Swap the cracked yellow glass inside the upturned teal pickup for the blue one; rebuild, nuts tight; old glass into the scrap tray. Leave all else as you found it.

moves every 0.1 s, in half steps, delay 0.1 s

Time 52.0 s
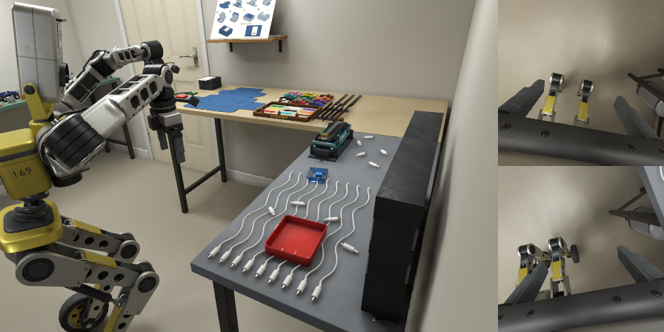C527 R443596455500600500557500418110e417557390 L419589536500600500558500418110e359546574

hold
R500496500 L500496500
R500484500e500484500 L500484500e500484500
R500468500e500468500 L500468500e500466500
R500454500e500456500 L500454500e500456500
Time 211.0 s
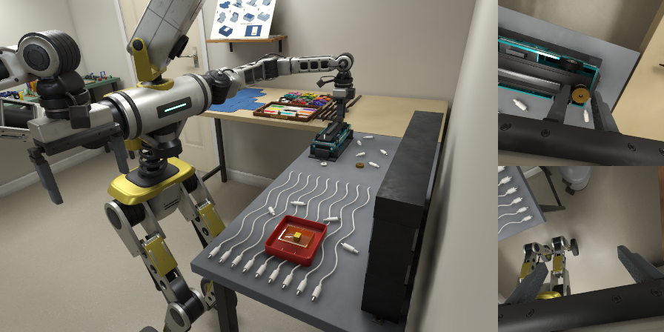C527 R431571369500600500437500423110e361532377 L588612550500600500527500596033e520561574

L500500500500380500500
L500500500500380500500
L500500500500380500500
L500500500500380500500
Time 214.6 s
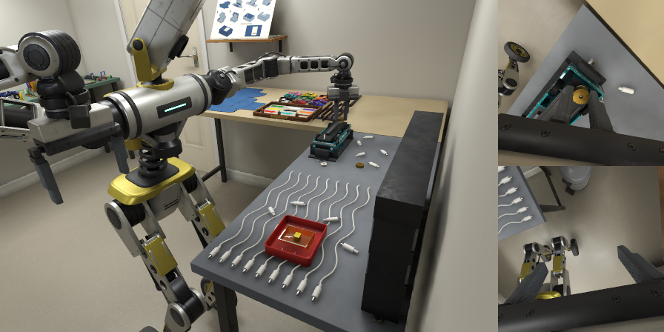C527 R431571369500600500436500423110e361532377 L588612550500600500596500471023e520560574

L500500500500620500500
L500500500500620500500
L500500500500620500500e498504504
L498500500500620500500
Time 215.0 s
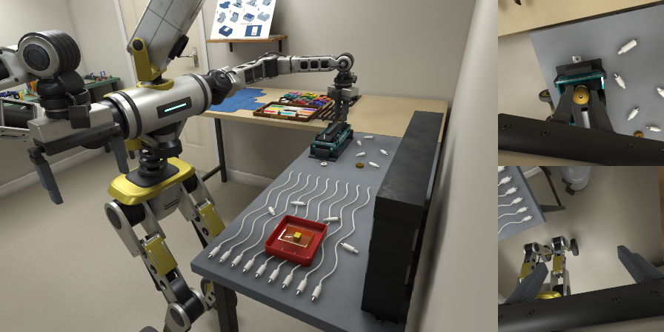C527 R431571369500600500436500423110e361533377 L588612550500600500537500407023e520560574

L500500500500602500510
L500500500500520500500
L500498500500432500500
L500498500500390500500
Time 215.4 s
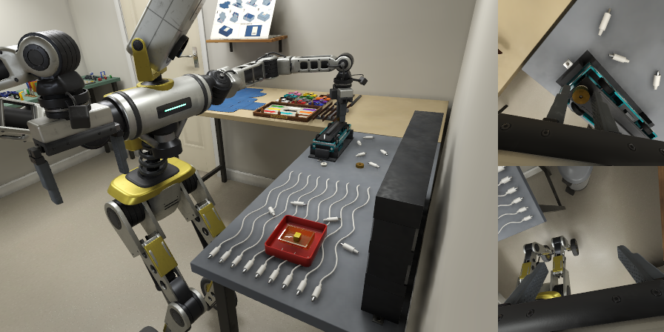C527 R431571369500600500436500423110e361533377 L588612550500600500520500402033e520560574

L500500500500380500500
L500502500500380500500
L500500500500380500500
L500500500500380500500
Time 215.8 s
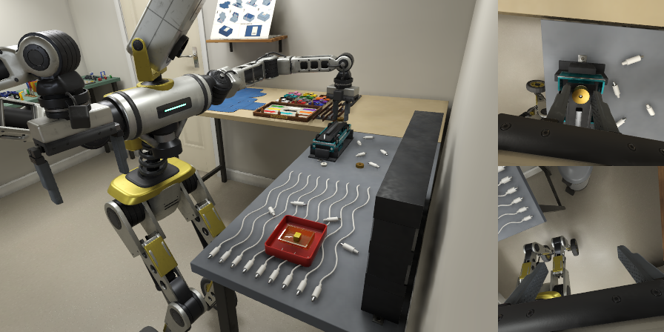C527 R431571369500600500436500423110e361532377 L588612551500600500589500454033e520560573

L500500500500380500500
L500500500500380498500
L500500500500380498500
L500500500500380500500
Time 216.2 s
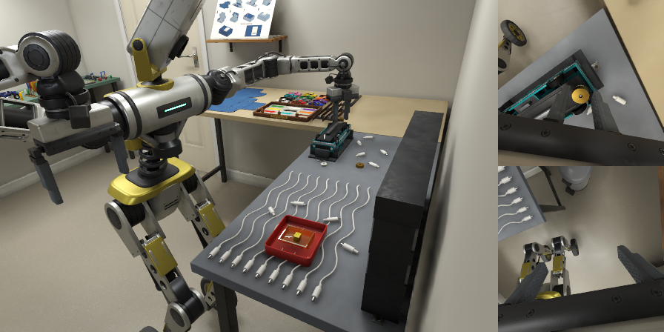C527 R431571369500600500437500423110e361532377 L588612550500600500591500540033e520560574

L500500500500380500500
L500500500500382500500
L500498500500382500500
L500500500500380500500e500504502
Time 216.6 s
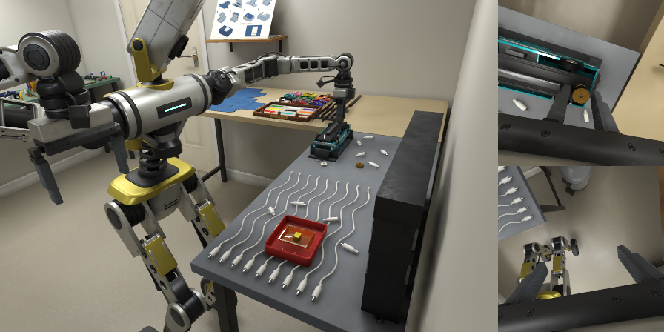C527 R431571369500600500436500423110e361532377 L588612550500600500527500596033e520560574

L500502500500380500500
L500500500500380500500
L500500500500380500500
L500500500500380500500
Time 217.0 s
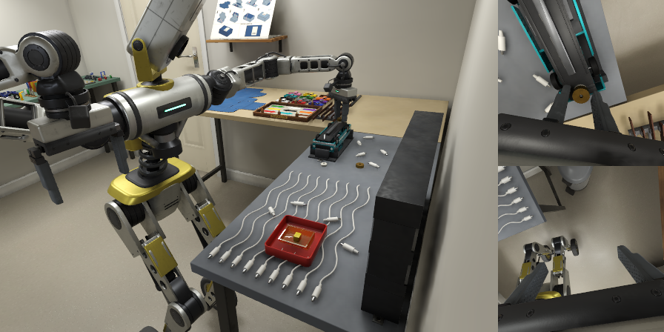C527 R431571369500600500437500423110e361533377 L588612550500600500441500581033e520560574

L500500500500380500500
L500500500500380500500
L500500500500380500500
L500500500500382500500
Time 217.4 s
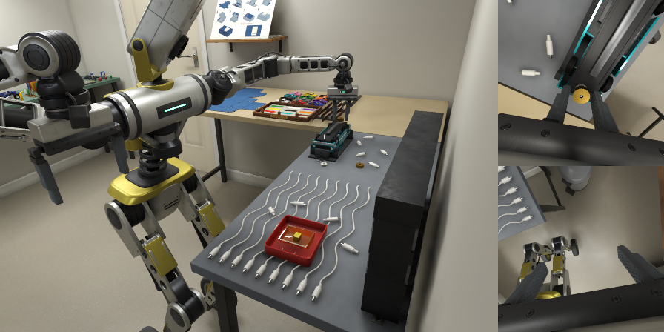C527 R431571369500600500436500423110e361533377 L588612550500600500400500505033e520560574

L500500500500382500500
L500500500500380500500
L500500500500388500500
L500500500500430500500
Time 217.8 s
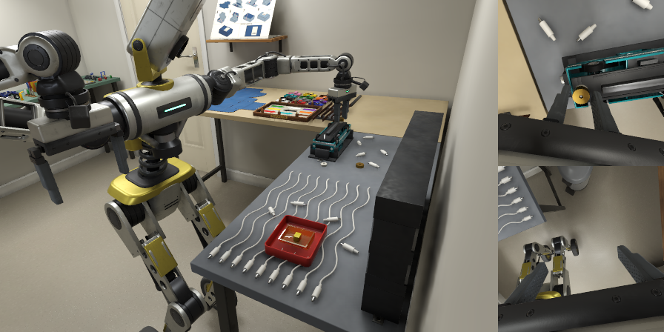C527 R431571369500600500436500423110e361533377 L588612550500600500431500427033e520560574

L500500500500474500500
hold
hold
L500500500500546500466
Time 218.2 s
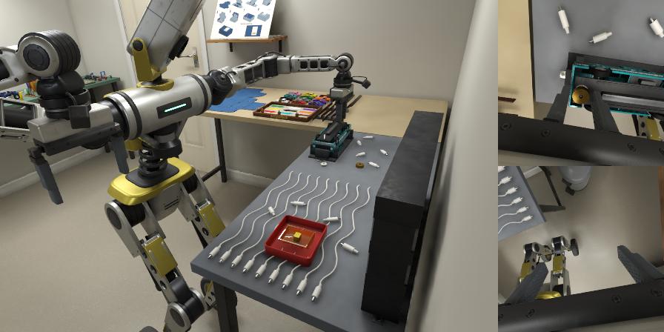C527 R431571369500600500436500423110e361533377 L588612550500600500440500420033e520560574

L500500500500590500500
L500500500500606500500
L500500500500606500500
L500500500500606500500
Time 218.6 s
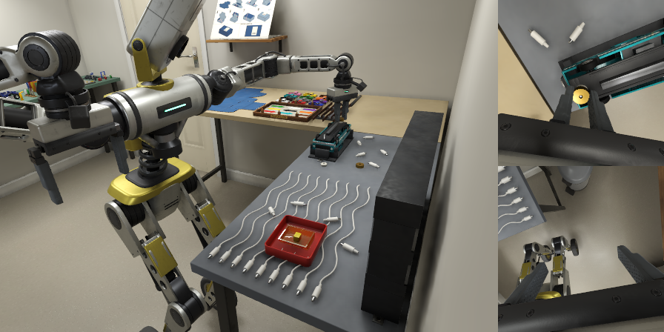C527 R431571369500600500436500423110e361533377 L588612550500600500402500479023e520559574

L500500500500606500500
L500500502500608500500
L500500502500608500500
L500500500502606500500
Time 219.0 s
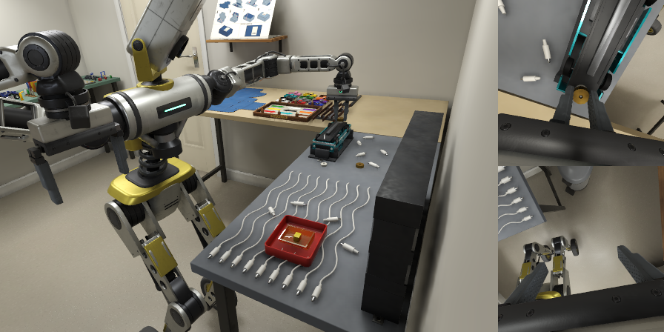C527 R431571369500600500436500423110e361533377 L588612550500600499417500555023e520559574

L500500500502602500500
L500500500500578500500
L500500500500552500500
L500500500500538500500
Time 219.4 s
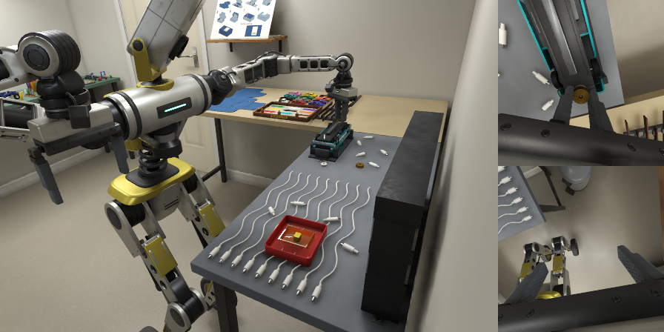C527 R431571369500600500437500423110e361533377 L588612550500600500461500592023e520559574

L500500500500534500500
L500500500500534500500
L500500500500540500500
L500500500500566500500
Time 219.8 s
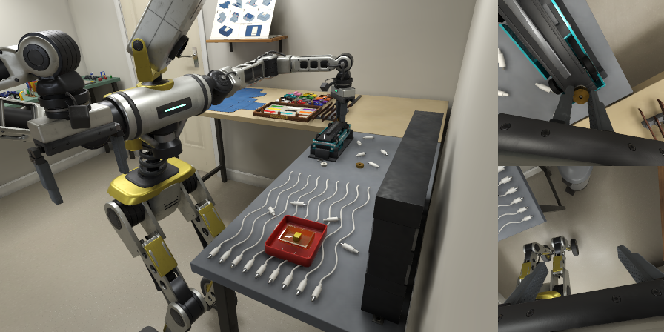C527 R431571369500600500436500423110e361533377 L588612551500600500488500599023e520559574

L500500500500586500500
L500500498500574500500
L500500498500552500500
L500500498500540500500
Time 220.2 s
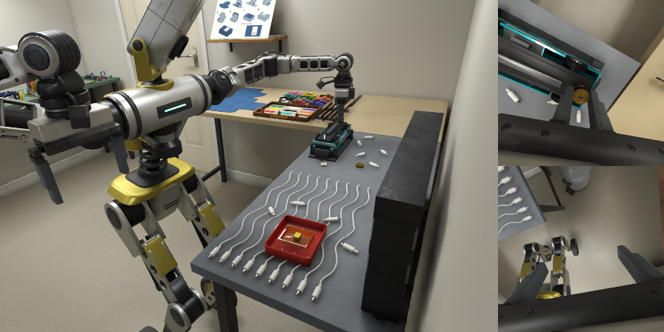C527 R431571369500600500437500423110e361533377 L588612551500600500539500592023e520559574

L500500498500536500500
L500500498500534500500
L500500498500536500500
L500500500500500500500
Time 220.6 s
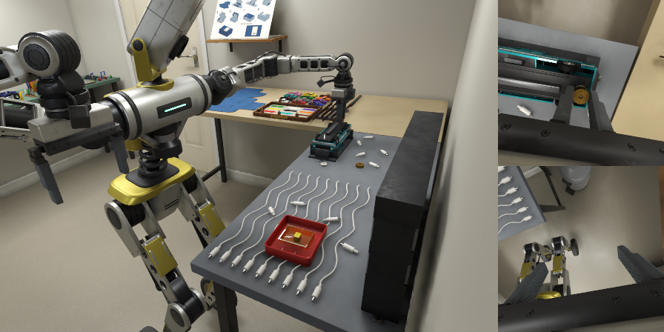C527 R431571369500600500437500423110e361533377 L588612551500600500561500579023e520559574

hold
hold
hold
hold
L500500500500498500513
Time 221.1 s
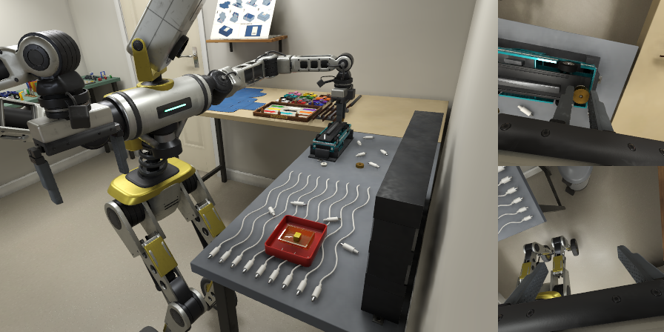C527 R431571369500600500436500423110e361533377 L588612551500600500557500582023e520559574

hold
hold
hold
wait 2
L500482496500490500500
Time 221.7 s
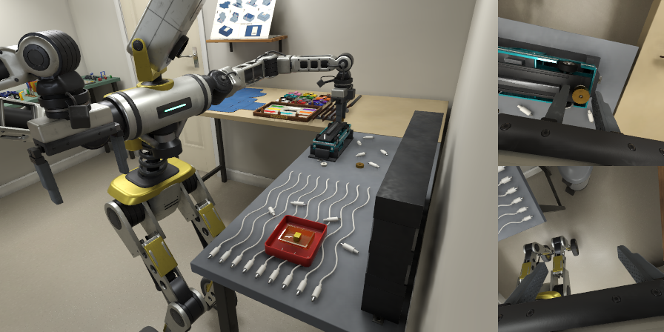C527 R431571369500600500436500423110e361533377 L588612551500600500556500583036e520559574

L500468490500478500500
L501472470500468500500
L503484450500462500503
L502500428500458500500
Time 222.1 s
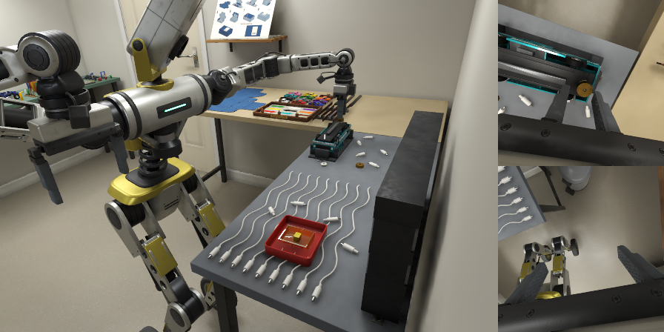C527 R431571369500600500436500423110e361533377 L588607546500600500540500592036e522562572

L502514414500456500500
L502522406500452500500
L504526402500450500503
L502528402500448500500
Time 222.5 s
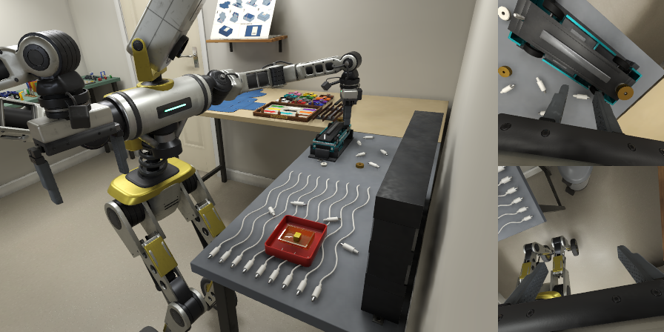C527 R431571369500600500437500423110e361533377 L589610527500600500507500600042e530573563

L502530402500448500500
L502532402500448500500
L502532404500450500500
L502528408500452500500
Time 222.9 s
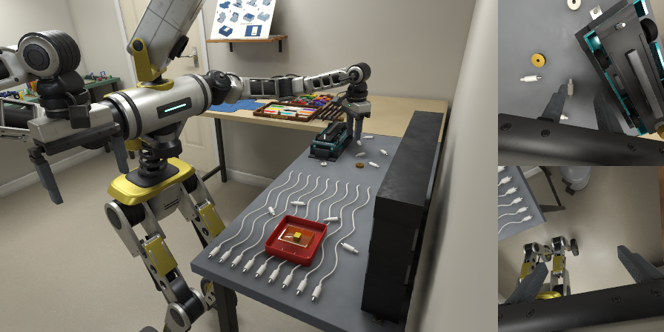C527 R431571369500600500436500423110e361533377 L589616506500600500469500595042e537582549

L502524418500456500503e521510445
L502520438500466500500
L503514458498478498500
L499508478498490498500
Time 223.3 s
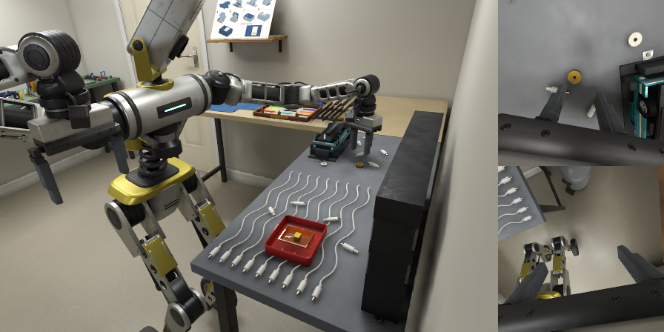C527 R431571369500600500436500423110e361533377 L589621490500600500443500582045e540584539

L500502494500496500500
hold
hold
hold
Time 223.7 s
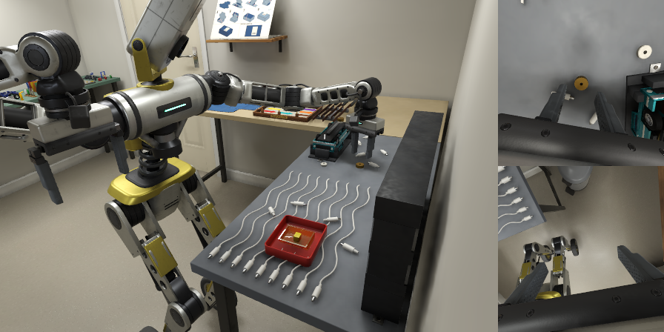C527 R431571369500600500436500423110e361533377 L590622488500600500441500580045e540584538

hold
L500520500500500500491
L500540498
L500544498
L498534498
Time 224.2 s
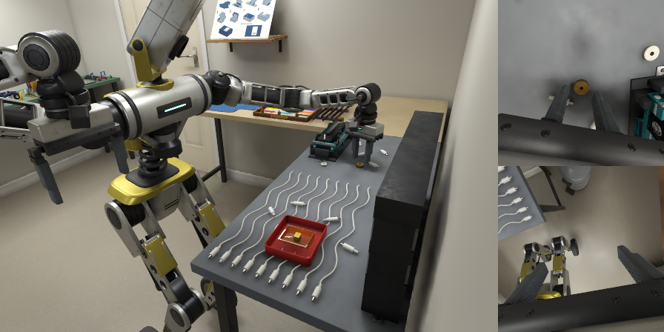C527 R431571369500600500436500423110e361533377 L590628488500600500441500580036e540586539

L498522500
L500514500
L500508500
hold
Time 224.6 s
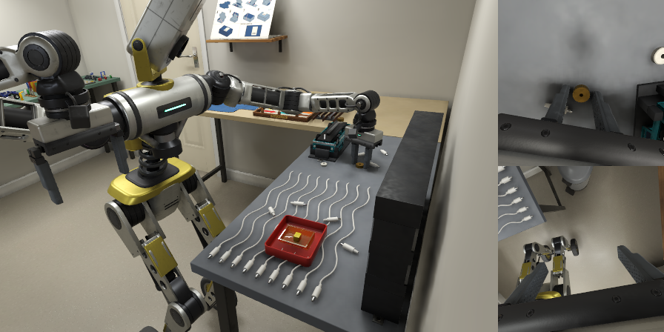C527 R431571369500600500436500423110e361533377 L589632488500600500441500580036e539588539

hold
L500498500500500500484
hold
hold
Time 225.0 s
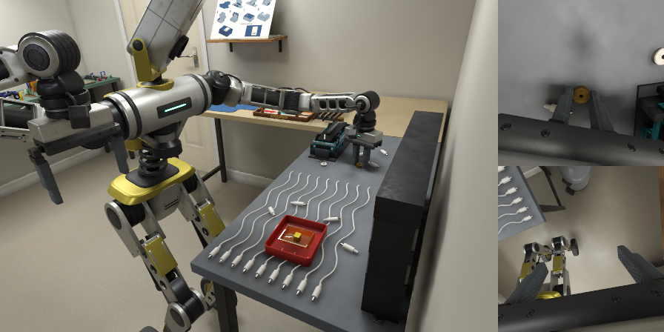C527 R431571369500600500437500423110e361533377 L589632488500600500441500580023e539588539

hold
hold
L500500500500500500496
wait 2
L500480502500486500500
L494458504500470500500
L480438516500450500500
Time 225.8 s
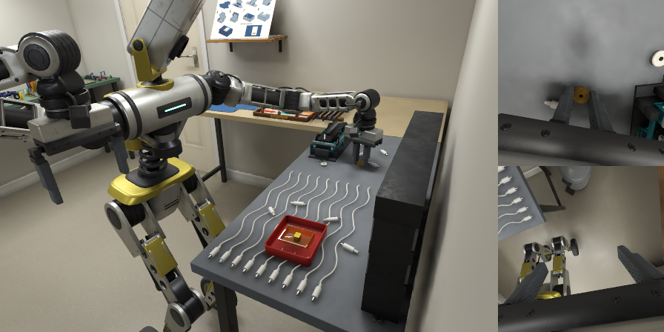C527 R431571369500600500436500423110e361533377 L589627488500600500432500574023e539586539

L465432533500436500500e491466548
L449432549500428500500e482458568
L435440560500424502500
L428448566498424502500
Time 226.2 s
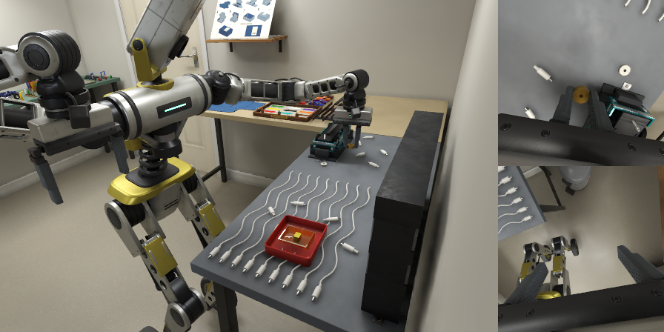C527 R431571369500600500437500423110e361532377 L579613498501600500405501530023e536579553

L428456566500428502500
L439470556500438502500
L453484541500450502500
L473502525500462502500
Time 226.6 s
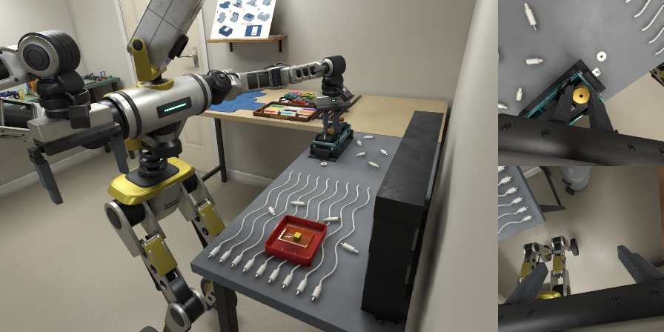C527 R431571369500600500436500423110e361532377 L566606510501600500401501484023e526567568

L486514512500472502500
L496514504
L500504500500496500500
L500500500
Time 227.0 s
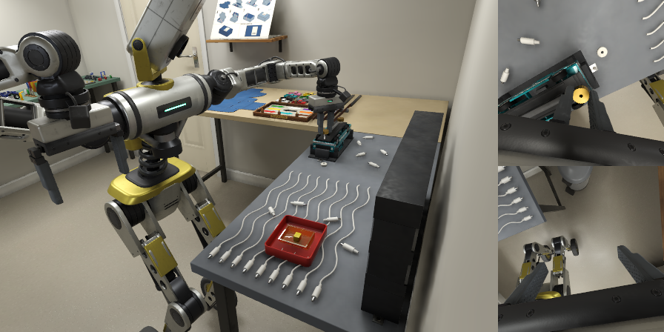C527 R431571369500600500436500423110e361532377 L564608511500600500404500472023e524564570

hold
hold
L500502500
L502506500
L502508500
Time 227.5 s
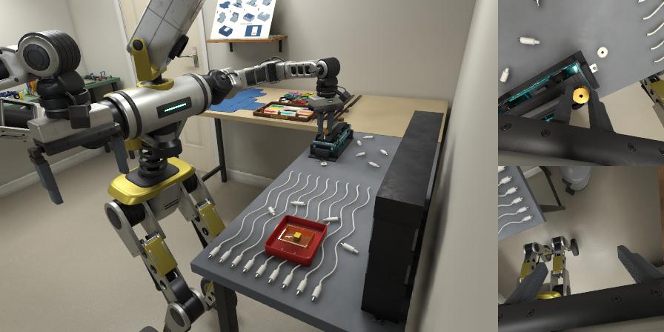C527 R431571369500600500437500423110e361532377 L564609511500600500404500472023e524564570

L500510500498500500500
L500510500
L500512500
hold
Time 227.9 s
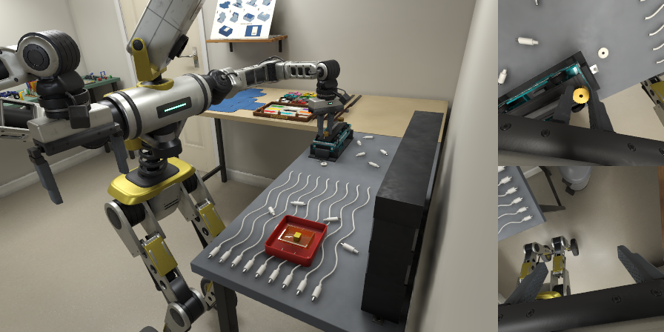C527 R431571369500600500437500423110e361532377 L564611511500600500404500472023e523564571

hold
L500502500500550500500
L500502500500598500500
L500502500500618500500
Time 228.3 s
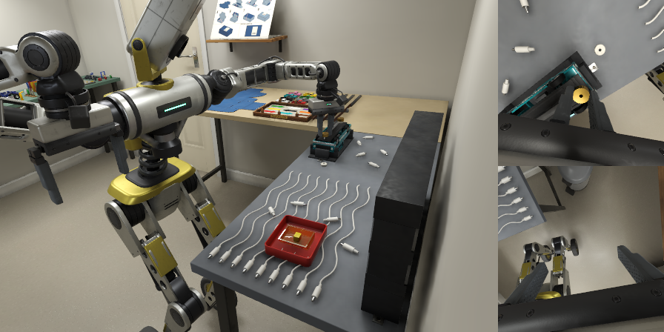C527 R431571369500600500436500423110e361532377 L564611511500600500400500506023e523564571

L500502498500620498500
L500502498500622498500
L500502500500620500500
L500502500500620500500
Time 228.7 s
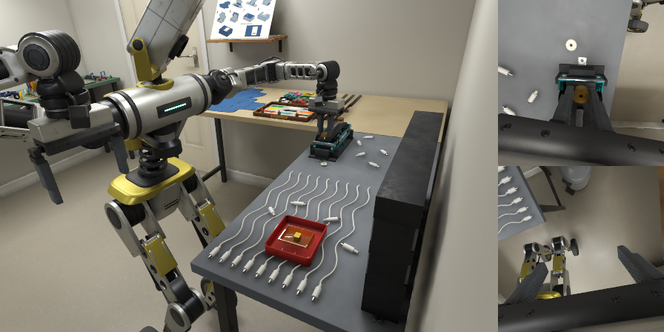C527 R431571369500600500437500423110e361532377 L564611511500600500442500582023e523564571

L500502500500620500500
L500502500500620500500
L500502500500620500500
L500502500500620500500
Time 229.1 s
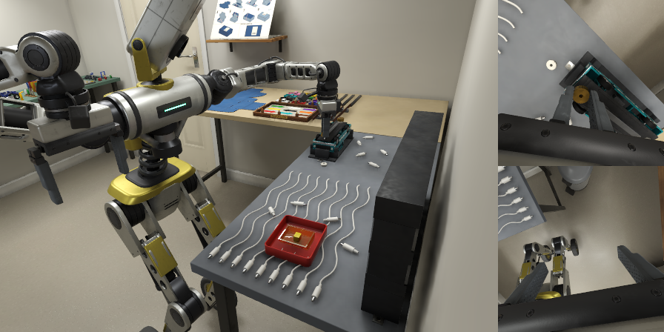C527 R431571369500600500436500423110e361532377 L564611511500600500528500596023e523564570

L500502500500620500500
L500502500500620500500
L500502500500620500500
L500502500500620500500
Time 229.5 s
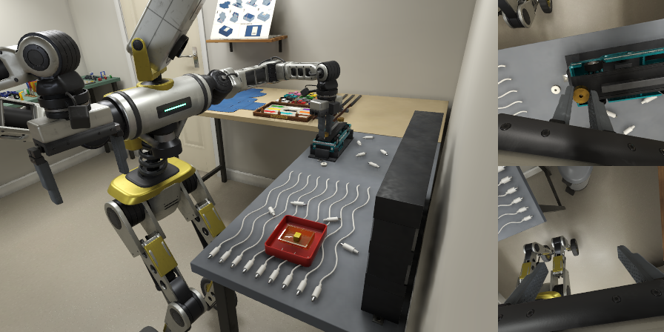C527 R431571369500600500436500423110e361532377 L564611511500600500592500539023e524564570

L500502500500620500500
L500502500500620500500
L500502502500620500500
L500502500500618500500
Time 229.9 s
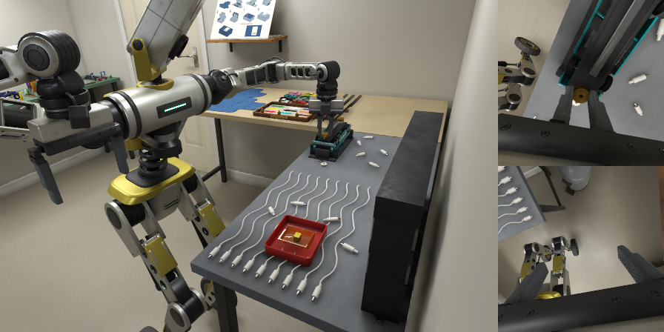C527 R431571369500600500436500423110e361532377 L564611511500600500588500452023e524564570

L502502500500618500500
L502502500500620500500
L502502500500620500500
L502502500500620500500
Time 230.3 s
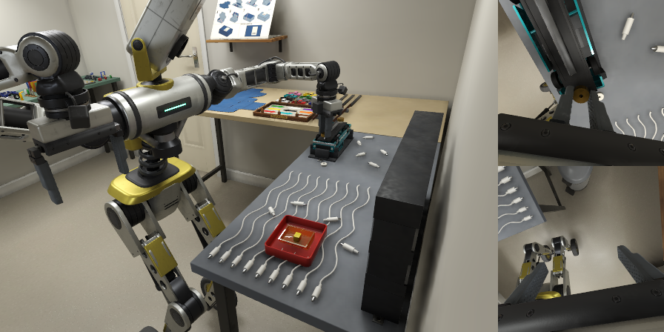C527 R431571369500600500437500423110e361532377 L564611511500600500519500402023e524564570

L502502500500620500500
L502502500500620500500
L502502500500604500510
L502502500500520500500
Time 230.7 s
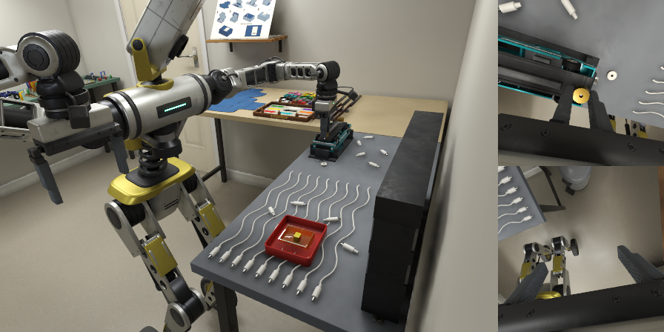C527 R431571369500600500437500423110e361532377 L564611511500600500439500421023e524564570

L502502500500432500500
L502502500500388500500
L502502500500378500500
L502502500500378500500
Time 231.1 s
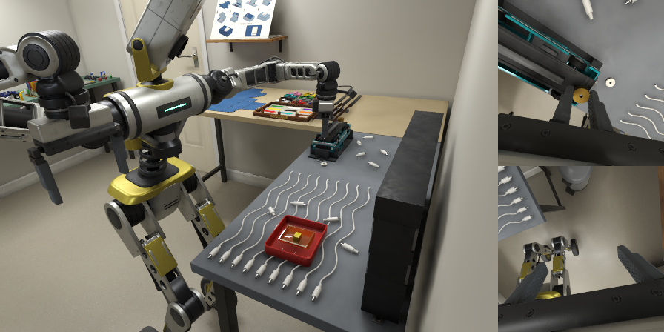C527 R431571369500600500436500423110e361532377 L564611511500600500500500400034e524565570

L500500500500378498500
L500498500500380498500
L500500500500380500500
L500500500498380500500
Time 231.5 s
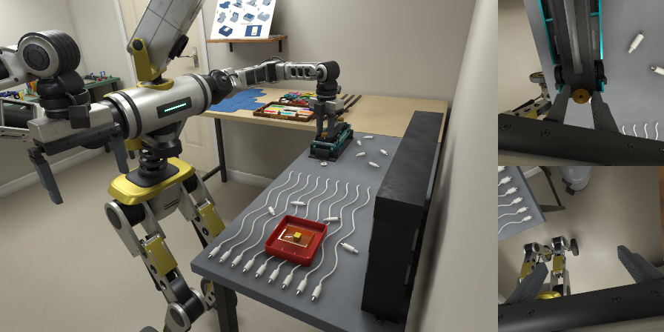C527 R431571369500600500436500423110e361532377 L564612511500600500578500437033e524564570

L500500500498380500500
L500500500500380500500
L500500500500380500500
L500500500500380500500
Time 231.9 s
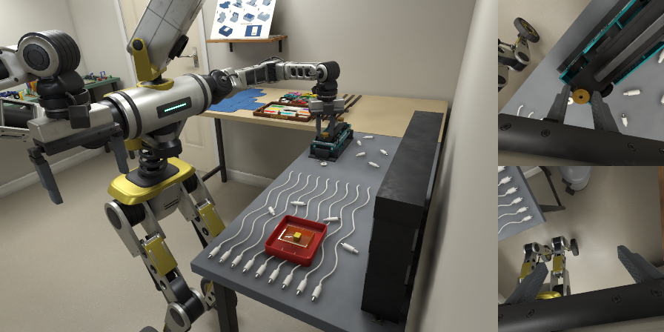C527 R431571369500600500436500423110e361532377 L564612511500600500598500522033e523564571

L500498500500380500500
L500500500500380500500
L500500500500380500500
L500500500500382500500
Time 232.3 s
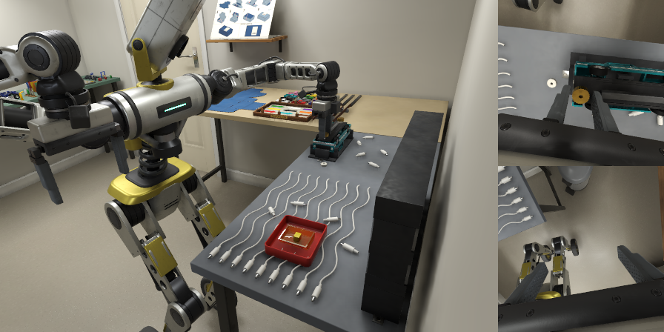C527 R431571369500600500436500423110e361532377 L564611511500600500544500590033e523564571

L500500500500382500500
L500500500500380500500
L500500500500380500500
L500500500500380500500
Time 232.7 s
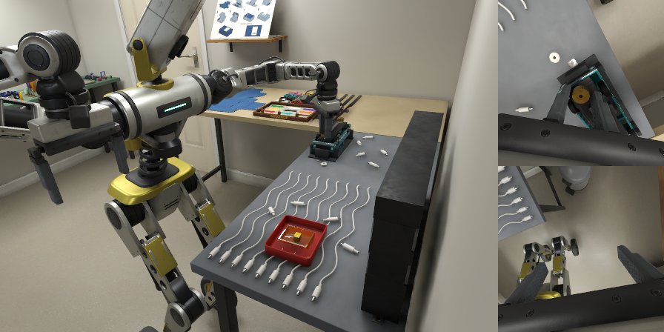C527 R431571369500600500436500423110e361532377 L564611511500600500458500591033e523564571

L500500500500380500500
L500500500500380500500
L500500500500380500500
L500500500500380500500
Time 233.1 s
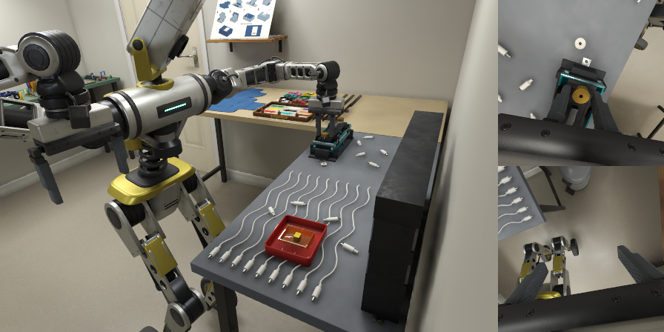C527 R431571369500600500436500423110e361532377 L564611511500600500403500524033e523564571

L500500500500396500486
L500500500500480500500
L500500500500570500500
L500500500500612500500
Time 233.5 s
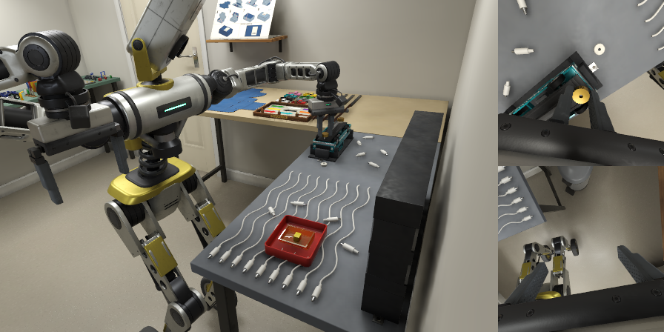C527 R431571369500600500436500423110e361532377 L564611511500600500400500507025e523564570

L500500500500618500500
L500500500500620500500
L500500500500620500500
L500500500500620500500
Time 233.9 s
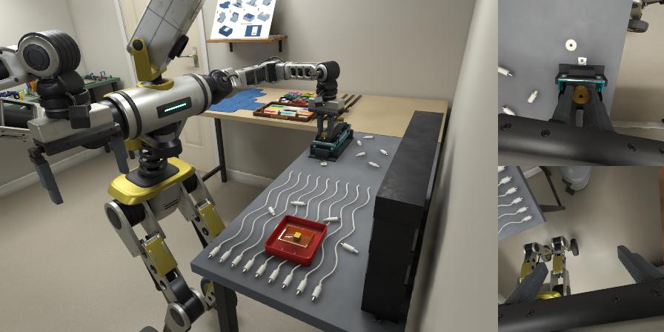C527 R431571369500600500436500423110e361532377 L564611511500600500442500582025e523564571

L500500500500620500500
L500500500500620500500
L500500500500620500500
L500500500500620500500
